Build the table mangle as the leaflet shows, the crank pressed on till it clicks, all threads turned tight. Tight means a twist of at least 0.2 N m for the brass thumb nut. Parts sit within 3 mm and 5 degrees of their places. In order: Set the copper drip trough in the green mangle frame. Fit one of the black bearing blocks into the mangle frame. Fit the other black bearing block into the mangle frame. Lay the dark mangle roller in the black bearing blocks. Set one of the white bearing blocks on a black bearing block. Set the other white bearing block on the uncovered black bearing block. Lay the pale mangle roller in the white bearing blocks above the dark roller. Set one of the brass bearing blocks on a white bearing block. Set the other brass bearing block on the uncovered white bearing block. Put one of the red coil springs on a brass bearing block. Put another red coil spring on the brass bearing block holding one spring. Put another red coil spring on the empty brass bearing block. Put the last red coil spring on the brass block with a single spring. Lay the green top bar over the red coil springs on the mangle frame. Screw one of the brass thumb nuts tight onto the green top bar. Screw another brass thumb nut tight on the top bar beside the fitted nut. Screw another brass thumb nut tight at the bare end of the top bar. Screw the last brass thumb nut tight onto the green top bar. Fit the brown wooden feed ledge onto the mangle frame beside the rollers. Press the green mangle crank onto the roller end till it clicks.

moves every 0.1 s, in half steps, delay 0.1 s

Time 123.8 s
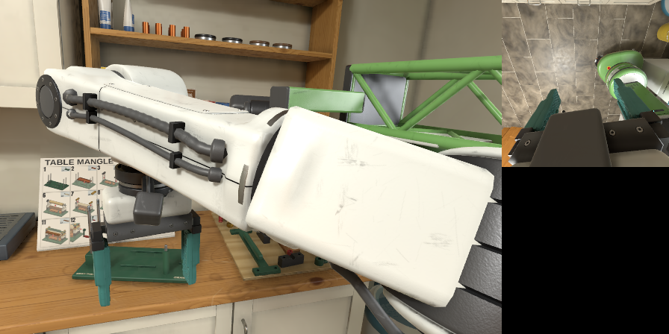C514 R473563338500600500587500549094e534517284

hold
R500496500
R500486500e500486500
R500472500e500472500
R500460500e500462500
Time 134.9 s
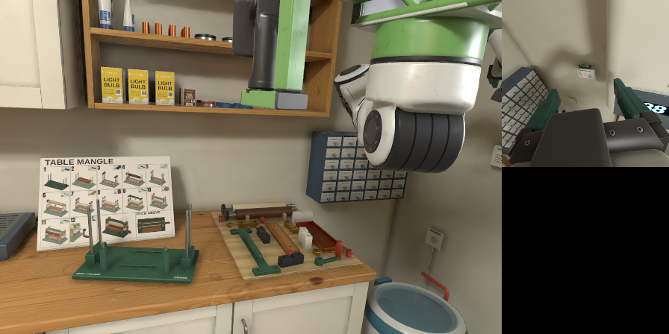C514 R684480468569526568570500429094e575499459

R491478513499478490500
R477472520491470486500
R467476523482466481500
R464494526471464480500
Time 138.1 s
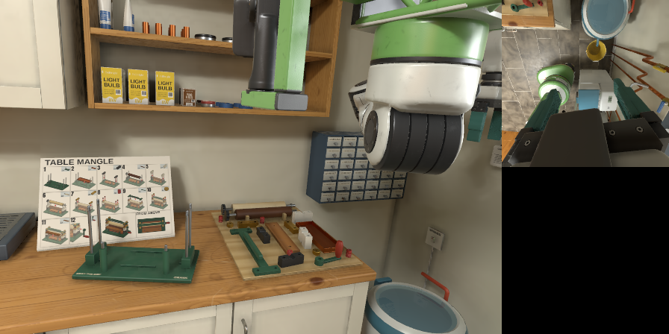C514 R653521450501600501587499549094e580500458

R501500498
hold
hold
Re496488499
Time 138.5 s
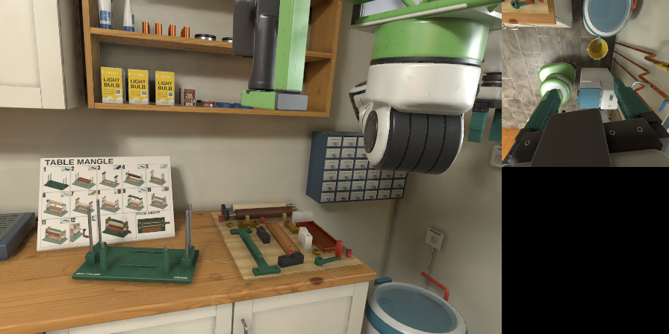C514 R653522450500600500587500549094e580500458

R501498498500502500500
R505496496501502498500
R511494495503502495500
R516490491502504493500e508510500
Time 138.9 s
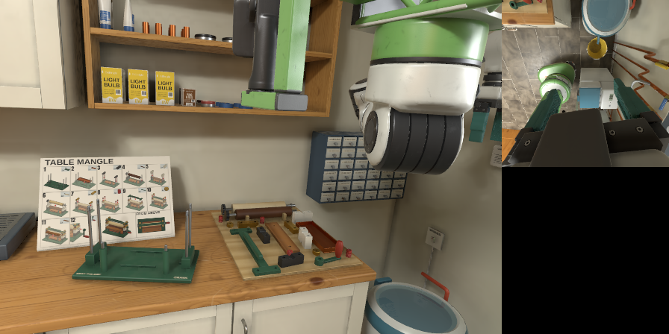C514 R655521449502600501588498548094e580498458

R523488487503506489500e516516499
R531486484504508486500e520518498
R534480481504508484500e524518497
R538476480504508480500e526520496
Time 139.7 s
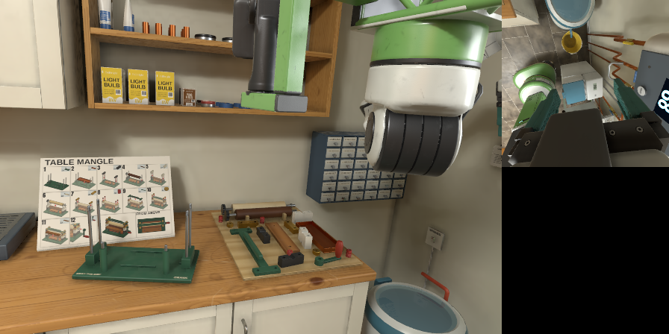C514 R670511441530595505588470537094e590506456

R547452475504506465500e536536489
R545448476503504463500
R544444478501504462500
R539438484500502460500
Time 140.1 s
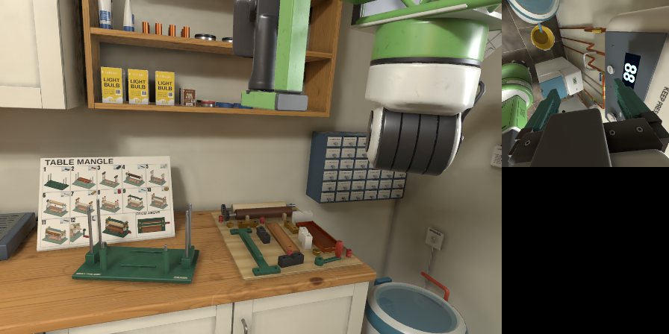C514 R680500436554584505578447533094e595511454

R533436492498498459500
R527436500495494457500e579582459
R522438510493490456500e598600445
R520448523487486458500e578584447
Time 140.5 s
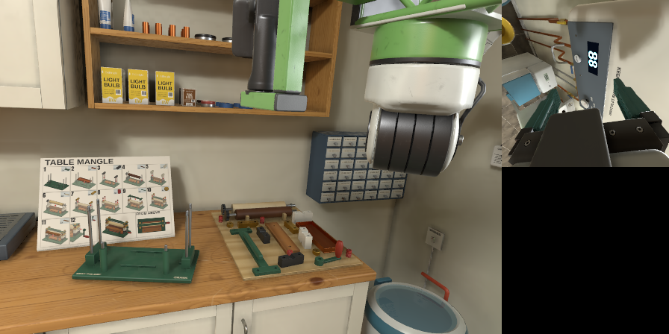C514 R686487436577564505558427537094e607523448

R507448536488482460500e547558461
R499462546486478462500e538558461
R492472557483476463500e535560458
R484488570479472467500e534560454
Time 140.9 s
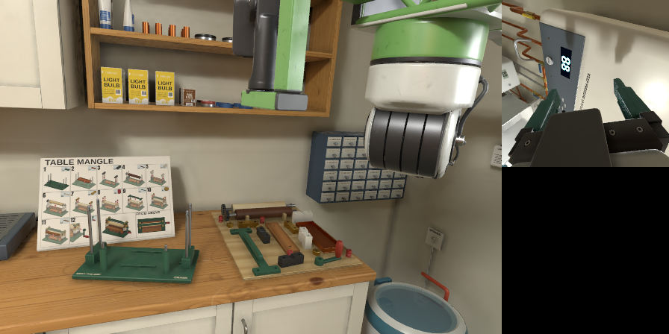C514 R686478445591540512529420552094e616535440

R479506582479468471500e531562451
R472526588476464476500e528562448
R464548595473462481500e522562447
R455568598473460485500e518562444
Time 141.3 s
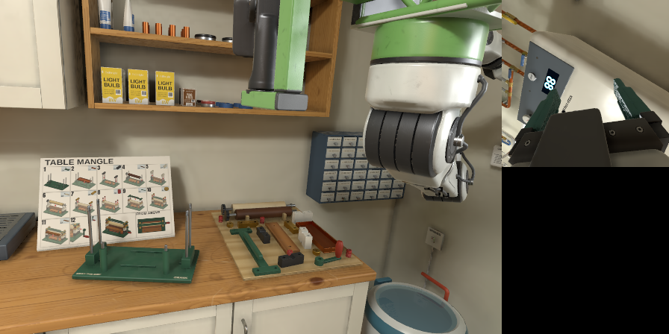C514 R680483464592527529499428570094e621548429

R448590597472458490500e513562442
R440610591471458494500e509562441
R432628586469456501500e503560443
R421642576469456507500e499558442
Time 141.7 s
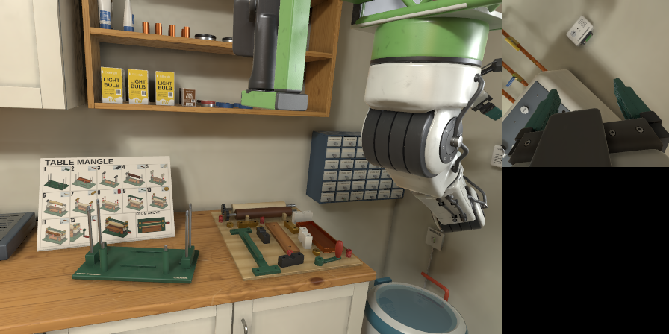C514 R667505484581531550473445579094e623561417

R413652564470456511500e495556441
R403660553471456515500e491554442
R395662538472458519500e487552443
R386660524473460521500e484548446
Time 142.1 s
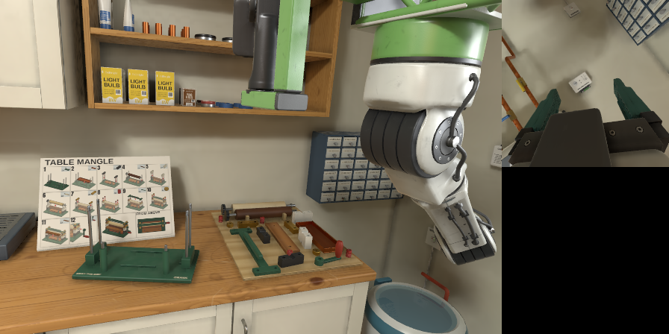C514 R647539496559551563453458578094e621573404

R378654510472460525500e480544450
R370646498473460527500e479540452
R360636488473458529500e478536456
R352620482474456531500e483528463
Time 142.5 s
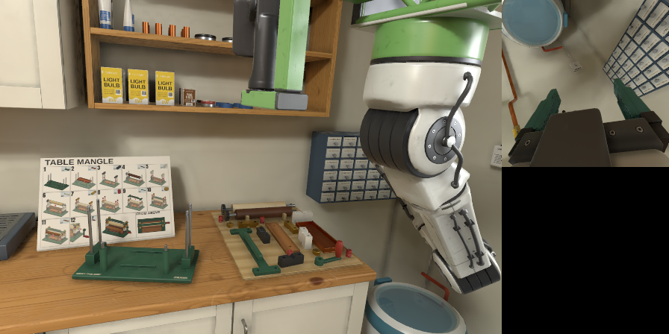C514 R619570496528571564438463569094e617582394

R359596476475458528500e490516476
R381566474478460523500e500504487
R405540477481464518500e510494497
R425520479484468515500e516486505
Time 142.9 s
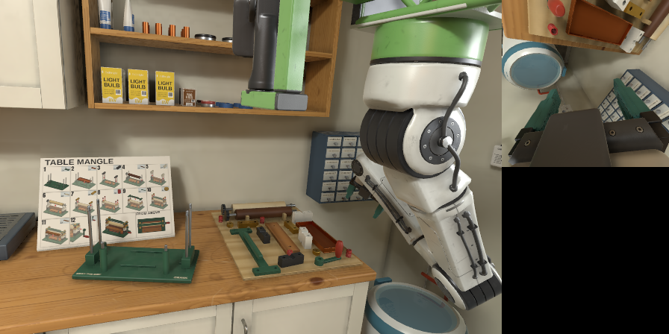C514 R593586491497583555426461555094e616584390

R440510483486472510500e517484509
R454502485488474508500e518482511
R462498486489476505500e518482511
R471496486491480505500e516484512
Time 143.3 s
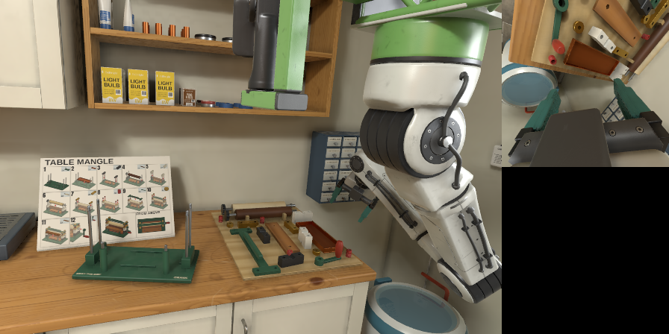C514 R582588488482587545419460544094e619580393

R476494489493484504500e513486509
R481494491495486504500e511486507
R485496492496488501500e510488505
R490498495496492501500
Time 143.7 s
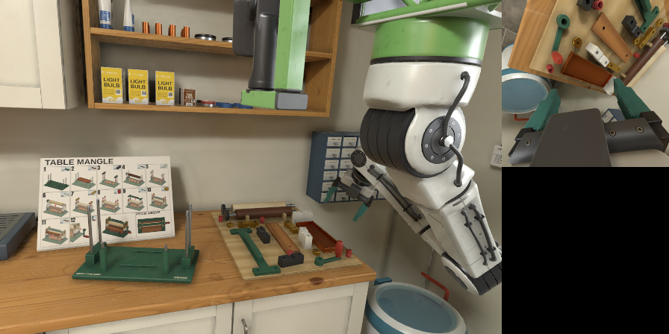C514 R577587486475589539416460536094e622577394

R493498496
hold
hold
hold
B501501499
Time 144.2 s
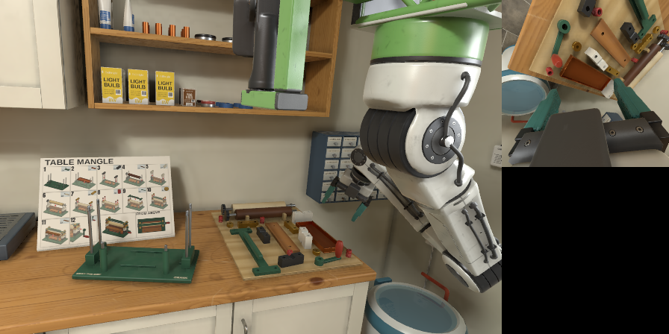C514 R576587485474589538415460535094e622577395

B505504495
B512510487
B520516479
B527520473
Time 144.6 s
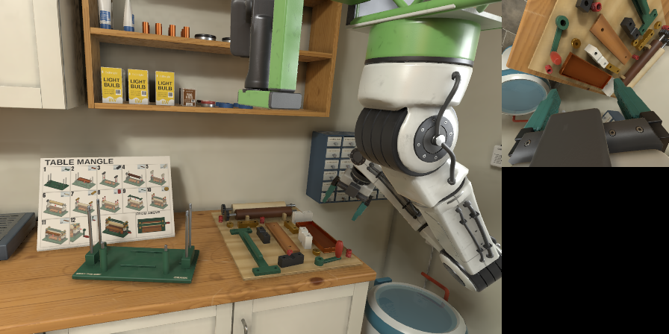C514 R578587488476589539417460539094e619577397

B532524468
B535527464
B537528463
B537527463
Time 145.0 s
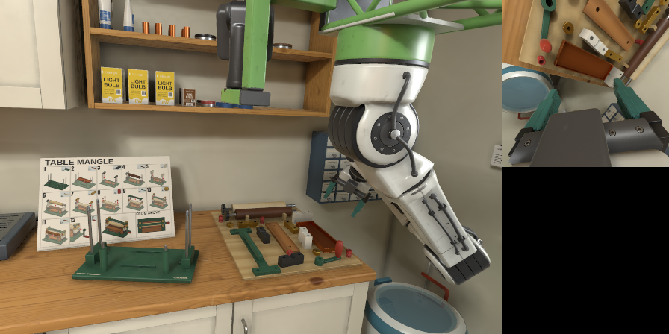C514 R581587498480589541421460547094e613577402

B535526465
B531523469
B525519474
B518515481
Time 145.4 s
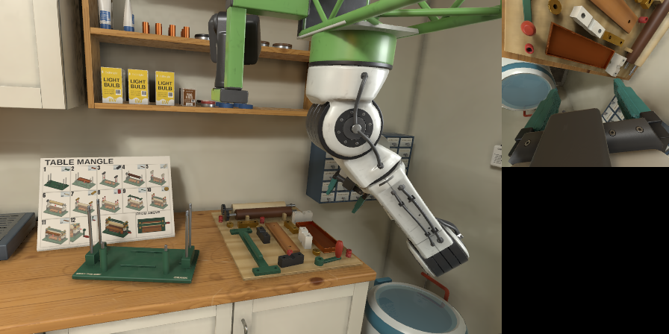C514 R585587507484589543426460555094e608577408

B511509488
hold
hold
hold
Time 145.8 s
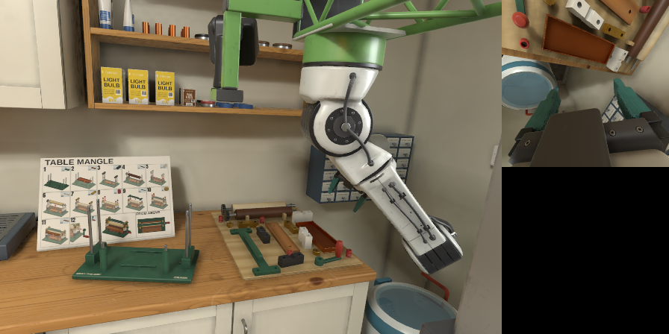C514 R586587508485589543428460557094e607577409

hold
hold
R500498500
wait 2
R498502501498496501500
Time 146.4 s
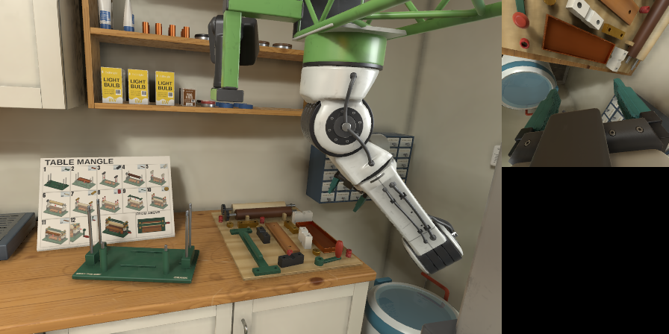C514 R586587508485589543428460556094e607577409

R495504504498492499500
R490508507495486497500
R484512509491480497500
R481514512488474495500
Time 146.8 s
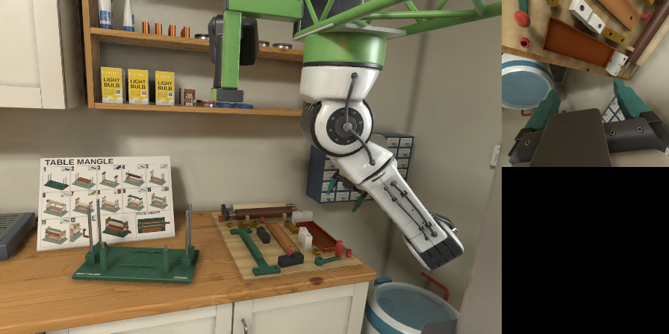C514 R584588510483591538422464551094e609574413

R479516515488470493500
R478518517487468491500
R476520518489468491500
R478520517489466491500
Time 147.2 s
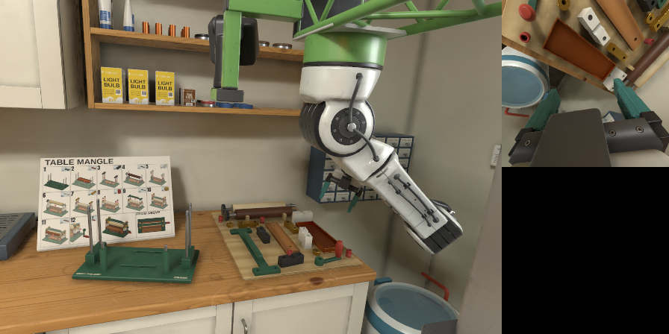C514 R580592513481595525410473534094e612568421

R480518517489466491500
R480518517488468489500
R478518517490468488500
R478518517492468488500
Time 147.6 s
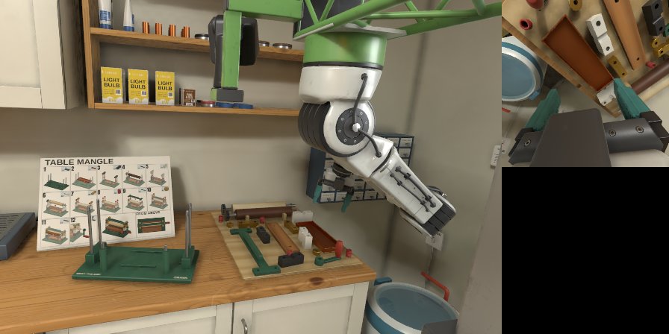C514 R575597517484598512402482513094e612562432

R481518518492468488487
R481518518492466488500e501460546
R481518518494466487500e506448546
R484516517496468487500e499458544
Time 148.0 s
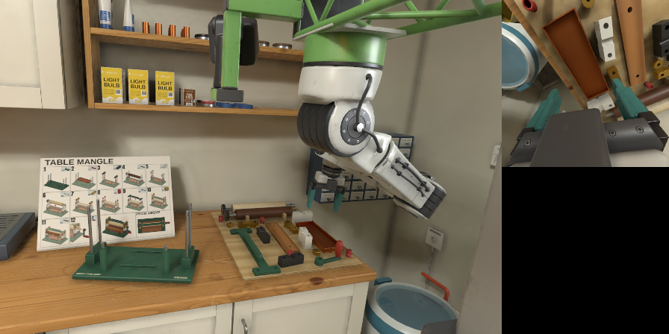C514 R571601521491600504401492489082e612554442

R484516515496472487500e491474538
R486514515496476489500
R489510512497480490500
R494506506499488496500
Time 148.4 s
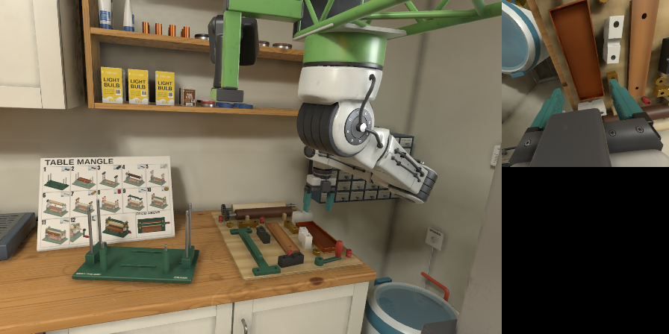C514 R568604524499600500404499471081e610550449

hold
hold
hold
R500506500
R500514500
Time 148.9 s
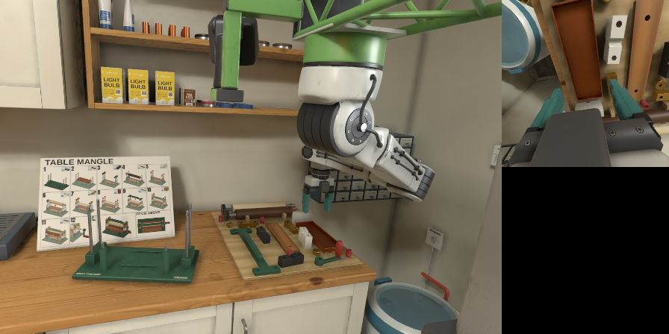C514 R568604524500600500405500469081e609550449

R500528500
R500542500
R500554500
R500560500
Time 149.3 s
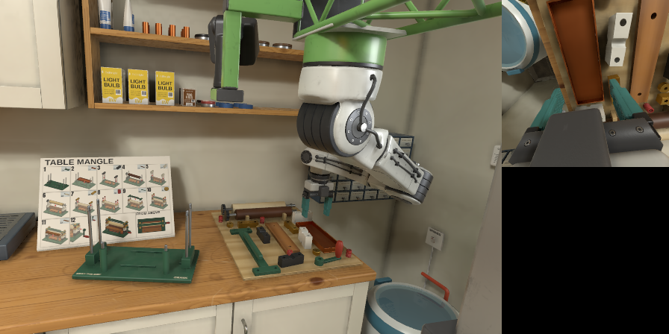C514 R568611524499600500405499469081e608554448

R500558500501500498500
R500550500
R500536500
R500522500
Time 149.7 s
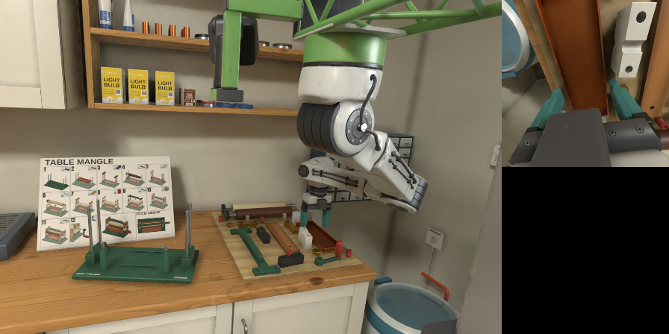C514 R568623525500600500405501469081e605558448

R500510500
hold
hold
R500498500500500500483
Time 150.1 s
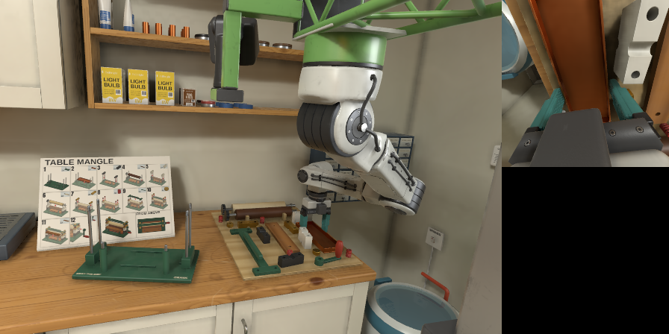C514 R568625525501600500405501469081e605559447

hold
hold
hold
hold
hold
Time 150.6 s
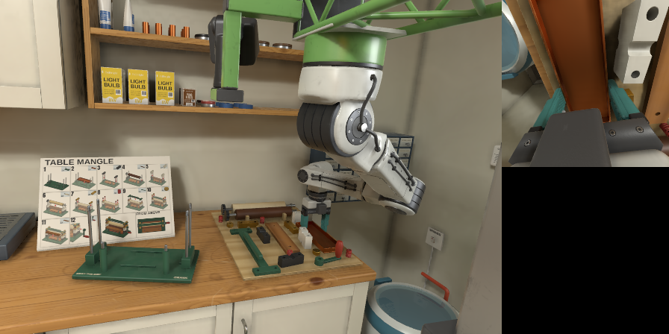C514 R568625525501600500405501469074e605559447

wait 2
R500488500
R499472498
R499444498500502500500
R495422497
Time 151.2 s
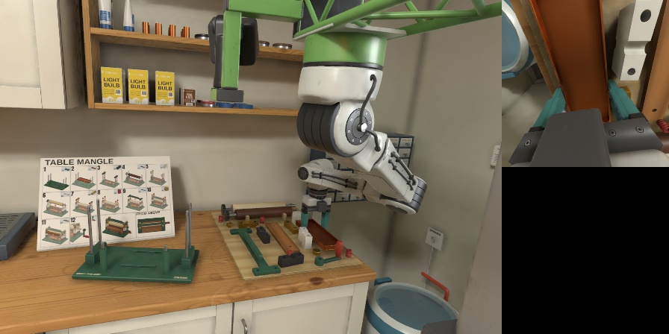C514 R568619524500600501405501469074e606557448

R481414491498508501500
R463418482498516501500
R439430471500524500500e505472515
R421444461500530500500e503468522
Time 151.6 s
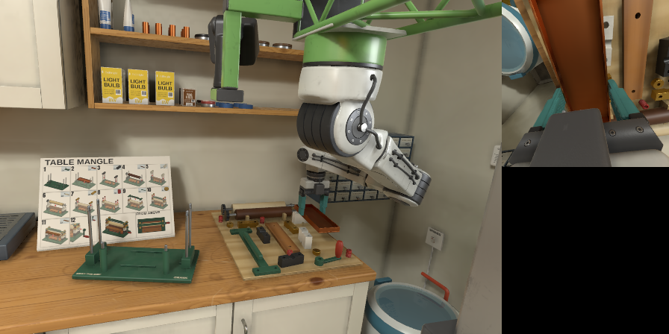C514 R560603521500600501402500480074e608551450

R409454457498536501500e496468528
R402458455498538501500e488466537
R400458453500540500500e486454544
R399460451500540500500e482446550
